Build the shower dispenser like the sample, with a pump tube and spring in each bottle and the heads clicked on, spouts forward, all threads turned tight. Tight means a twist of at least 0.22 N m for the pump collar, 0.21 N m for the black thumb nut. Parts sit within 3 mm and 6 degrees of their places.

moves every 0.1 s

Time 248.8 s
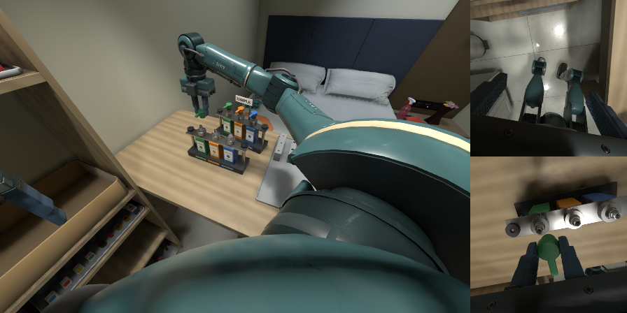C546 R468580389501600499591499459028e529544350 L426558263500600500571500570110e411476194 E455545

R492512505501501501500
R499508502
hold
hold
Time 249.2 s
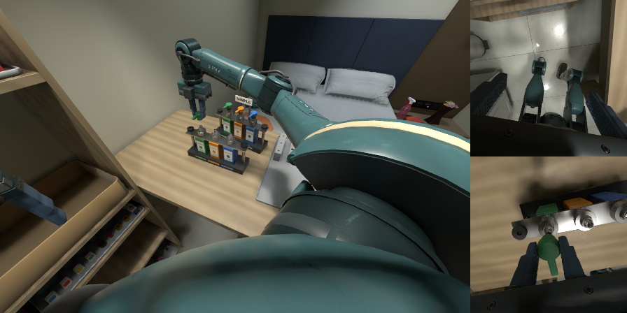C546 R466583390500600500591500458028e527545350 L426558263500600500571500570110e410476194 E455545

hold
R499507500
R498514500501500499500
R499519500
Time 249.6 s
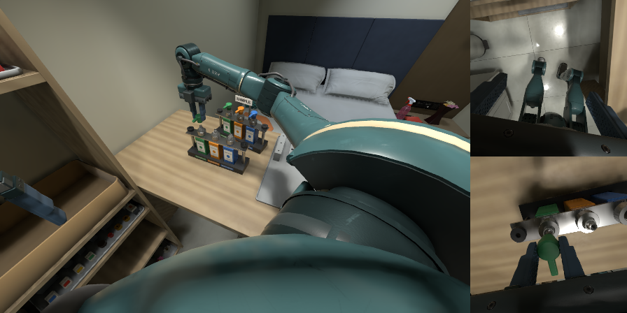C546 R466587390501600501591500458028e527546350 L426558263500600500571500570110e410476194 E455545

R499518500
R500515500
R500512500
R500511500
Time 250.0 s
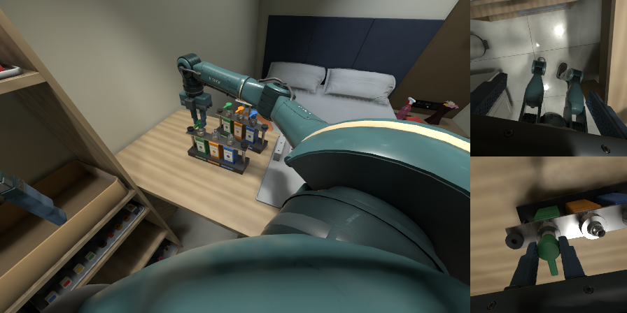C546 R466593390501600501591500458028e527549350 L426558263500600500571500570110e410476194 E455545

R500510500
R500514500
R500518501
R500520501
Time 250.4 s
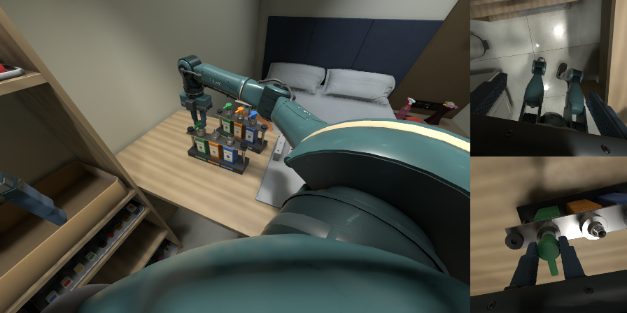C545 R465593391500600502591501458028e527550351 L426558264500600501571500570110e410476195 E455545

R500521501
hold
hold
hold
hold
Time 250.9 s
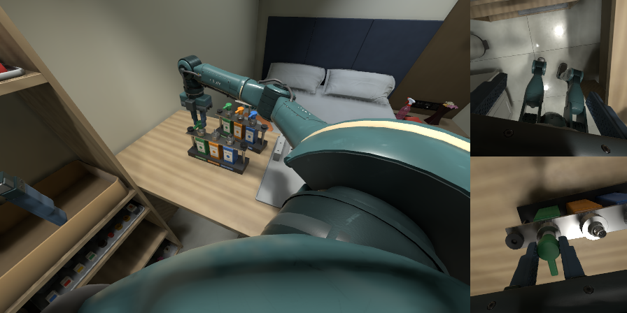C545 R465593391500600502591501458028e527550351 L426558264500600501571500570110e410476196 E455545

hold
R500514501
R500507501
R500502501
R500498501
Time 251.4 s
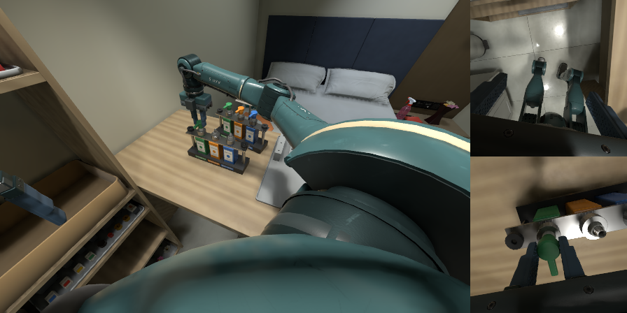C546 R466593390501600501591500458028e527549350 L426558263500600500571500570110e410476194 E455545

hold
R500498500
hold
hold
R500499500500500500518
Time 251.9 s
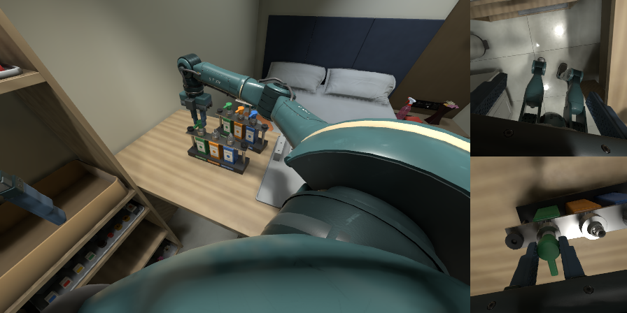C546 R466593390501600501591500458028e527549350 L426558263500600500571500570110e410476194 E455545

hold
hold
R500500500
hold
hold
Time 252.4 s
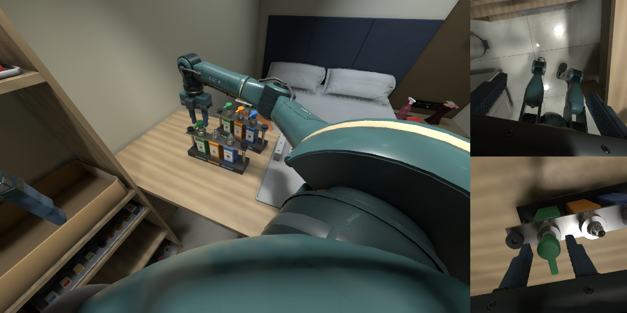C546 R466593390501600501591500458046e527549350 L426558263500600500571500570110e410476194 E455545

R500498500
R500493500
R503483500
R510472501500502500500
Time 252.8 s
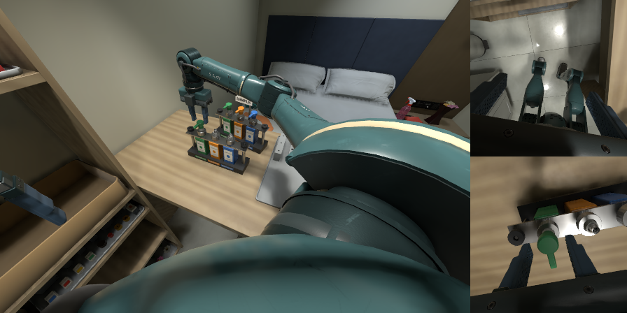C546 R467587390501600501591500458046e528547350 L426558263500600500571500570110e410476194 E455545

R523470502500504500500
R538477503500505500500
R548486504500507500500
R552493504500508500500
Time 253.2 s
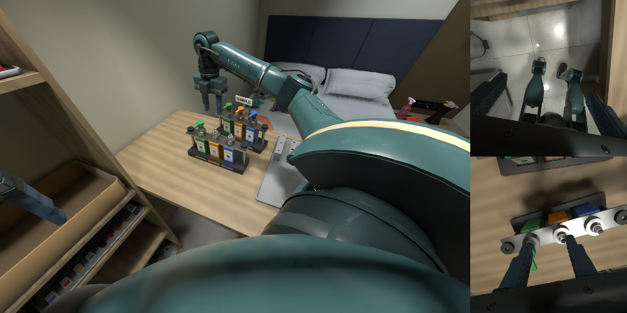C546 R483578391500600501587500450046e540544351 L426558263500600500571500570110e410476194 E455545

R553499504499509499500
R553503504499509499500
R552505504500509500500
R552506504500510500500
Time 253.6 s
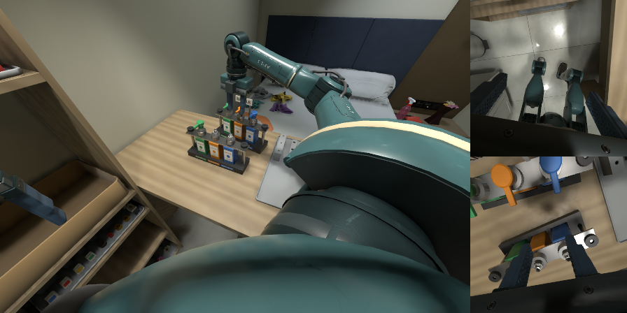C546 R503579392501600501580500440046e559545348 L426558263500600500571500570110e410476194 E455545

R553508504499511500500
R552509504499511500500
R552511505500511500500
R552512505500512500500
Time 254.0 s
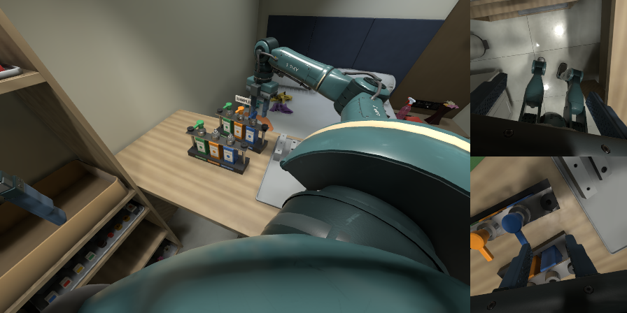C546 R526583394501600500569500428046e575543341 L426558263500600500571500570110e410476194 E455545

R551513504500511500500
R551514504500511500500
R550515504500511500500
R550517504500511500500
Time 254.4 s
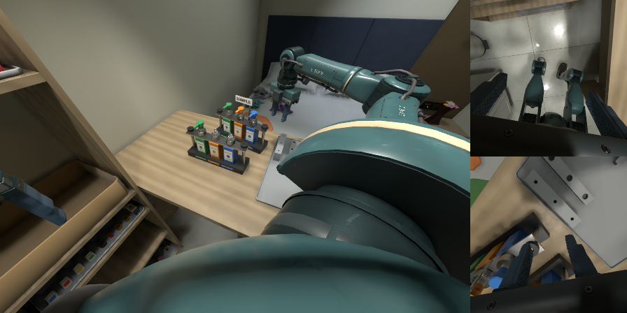C546 R550590396501600500555500416046e587539333 L426558263500600500571500570110e410476194 E455545

R550518504500511500500
R550520504500511500500
R548522504500510500500
R547524504500509500500
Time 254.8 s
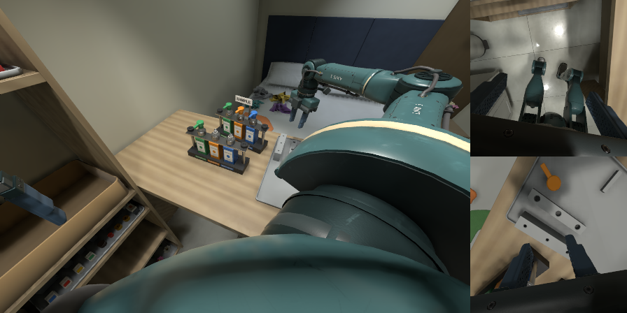C546 R571599397500600500541500409046e593536327 L426558263500600500571500570110e410476194 E455545

R545527504500508500500
R542531503500507500500
R533535502500506500500
R520537502500505500500
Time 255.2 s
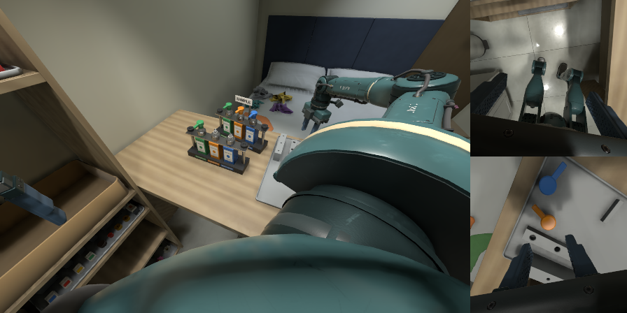C546 R587612398500600500532500405046e593536326 L426558263500600500571500570110e410476194 E455545

R509532501500504500500
R503523500
R500512500
R499505500
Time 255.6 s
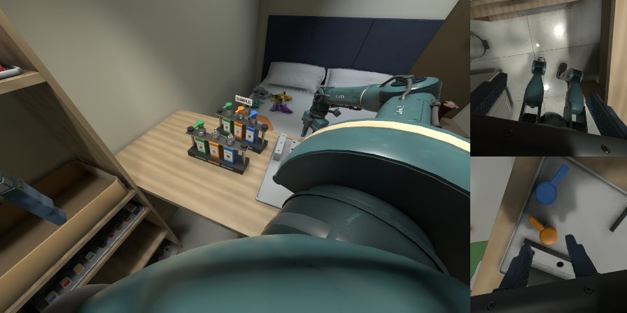C546 R589620398500600500529500404046e591539329 L426558263500600500571500570110e410476194 E455545

hold
hold
hold
R499508500
R499517500
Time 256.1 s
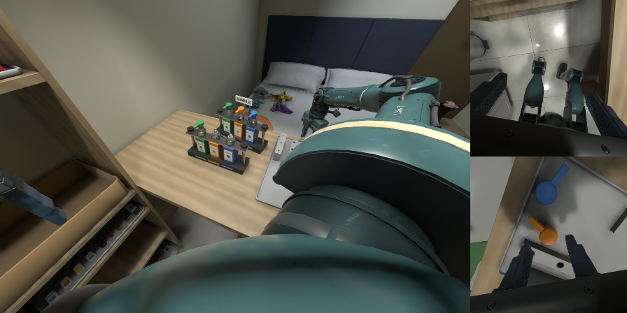C546 R589622398500600500529500404046e591539329 L426558263500600500571500570110e410476195 E455545

R499522499500500499500
R499521500
R499516500
R500511500
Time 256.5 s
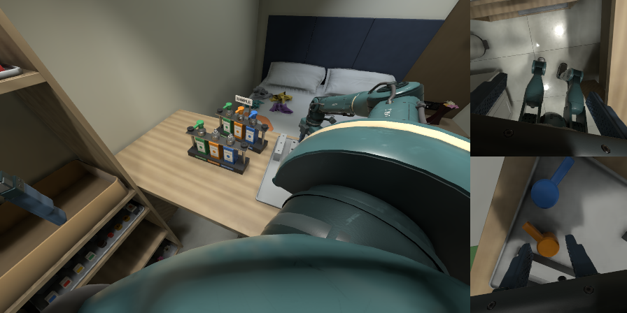C546 R588630398501600500529499404046e588542331 L426558263500600500571500570110e410476194 E455545

R500506500
hold
hold
hold
R500500500500500500473
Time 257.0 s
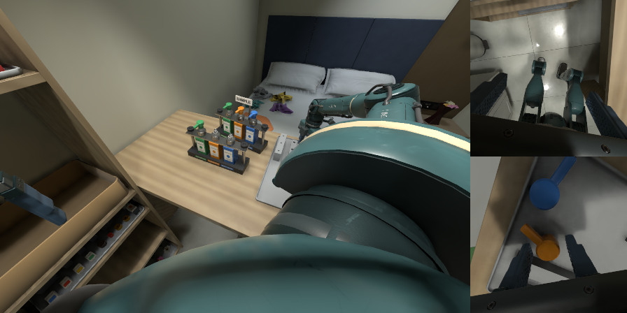C546 R588632398501600500529500404046e588543332 L426558263500600500571500570110e410476194 E455545

hold
hold
hold
hold
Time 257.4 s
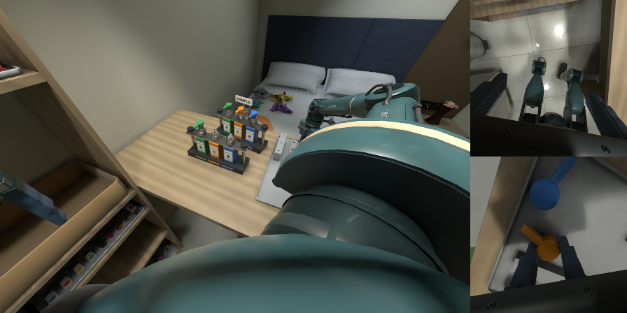C546 R588632398501600500529500404028e588543332 L426558263500600500571500570110e410476194 E455545

hold
R500497500
R500492500
R496481500501494500500
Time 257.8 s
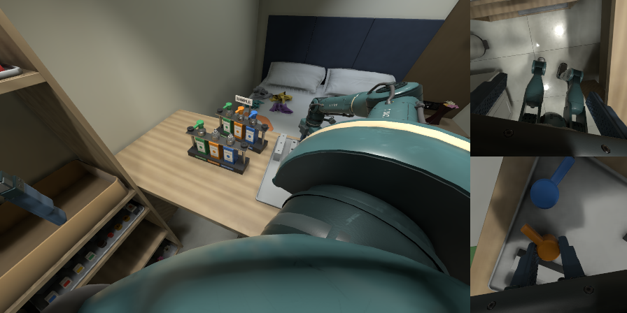C546 R588630398501600500530500405028e588542331 L426558263500600500571500570110e410476194 E455545

R488468498501485500500
R478461496500476500500
R469462495500469500500
R465468494500466500500e506497494 Le500500499
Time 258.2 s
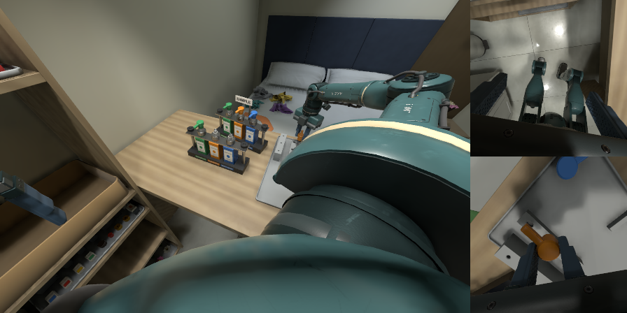C546 R580616397501600501558500419028e593537327 L426558263500600500571500570110e410476195 E455545

R464472494500465500500
R464476495500465500500
R466479495500465500500
R466481495500465500500
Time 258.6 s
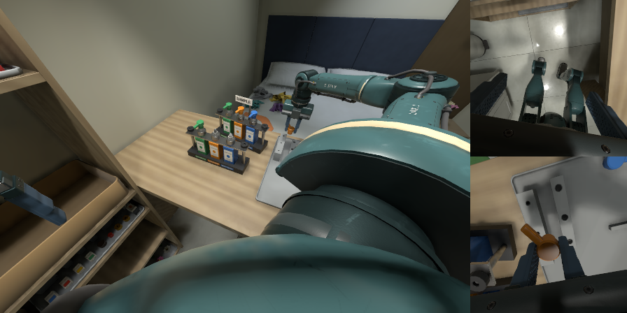C546 R563604394500600501594500465028e593537327 L426558263500600500571500570110e410476194 E455545

R467483494500465500500
R467484494500465500500
R468485495500465501500
R467485495500465501500
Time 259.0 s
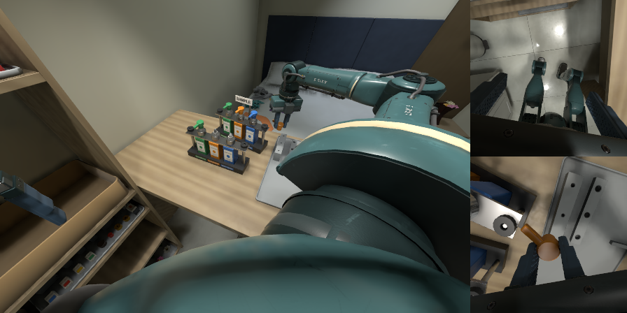C546 R549597392500600500599500516028e590538330 L426558263500600500571500570110e410476194 E455545

R468486495500465500500
R468487495500464500500
R468487495500465500500
R468487495501465500500
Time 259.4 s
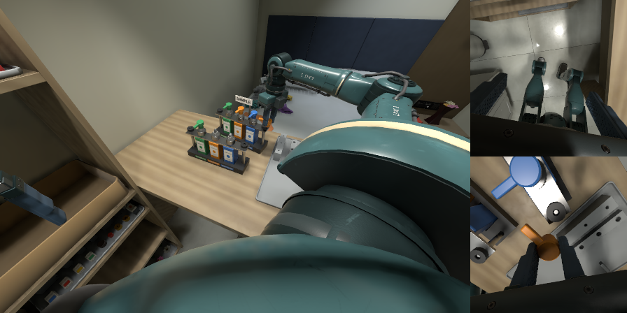C546 R535591390500600500578500563028e585540334 L426558263500600500571500570110e410476194 E455545

R467488495501465500500
R467489494500465500500
R465488494500465500500
R465488494500465500500e479502513
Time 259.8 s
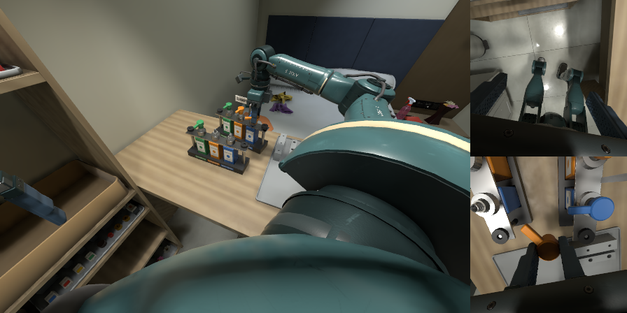C546 R521587388500600500536500593028e578543339 L426558263500600500571500570110e410476194 E455545

R464489494500465500500
R462489494500465500500
R459489493500465501500
R456490493501465501500
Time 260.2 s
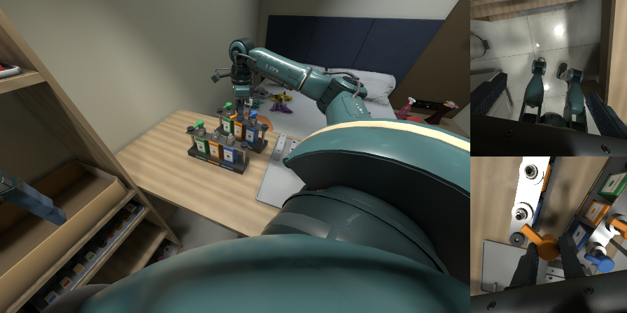C546 R504582385500600499484500599028e566544345 L426558263500600500571500570110e410476194 E455545

R452491492501465500500
R453495492501470500500
R457499493500476500500
R469505495500484500500
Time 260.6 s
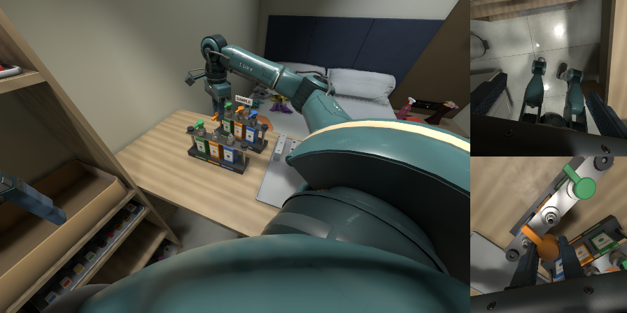C546 R485580382500600500446500584028e550545350 L426558263500600500571500570110e411476194 E455545

R483509497
R494509499500498501500
R499505500
hold
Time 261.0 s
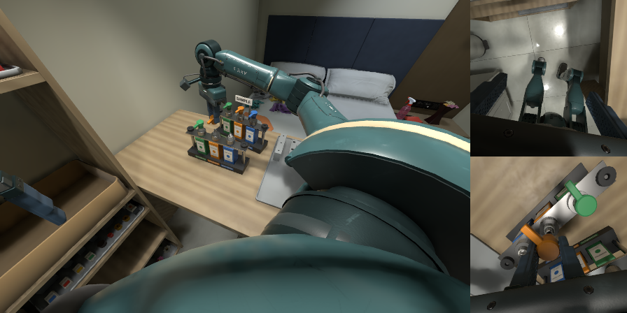C546 R482583382499600500443500582028e547546350 L426558263500600500571500570110e411476194 E455545

R500500500
hold
R500504501500501499500
R500510501
R500516501501502499500
R500518501501502499500
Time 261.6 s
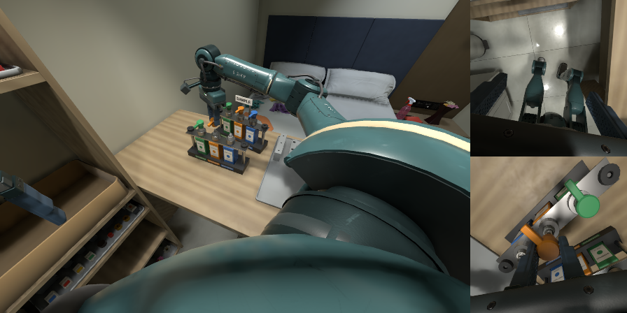C546 R482586382501600500444500583028e547547350 L426558263500600500571500570110e410476194 E455545

R500517500
R499514500
R500511500
R500511500
